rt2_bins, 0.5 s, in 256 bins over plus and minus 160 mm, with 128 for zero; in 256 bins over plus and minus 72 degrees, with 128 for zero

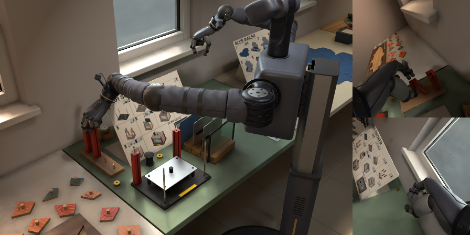R 440 -380 332, 0 0 -100, 98 17 0, 22, tips 15 28 125, 24 65 125, 6 66 126, -10 40 66, -22 39 60. L 738 148 172, 16 -7 -99, -43 -90 0, 33, tips 15 -24 124, 24 -72 125, 6 -72 125, -10 -40 66, -21 -39 59. Base. Camera -74 1307 1062, 30 -79 -53, -94 -35 -1

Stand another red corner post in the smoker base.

0 128 128 128 128 128 128 196 128 128 128 128 128 128 128 128 128 128 128 128 128 128 128 128 128 121 128 128 128 168 127 132 129 128 128 129 128 127 129 128 128 129 128 128 129 128 128 128
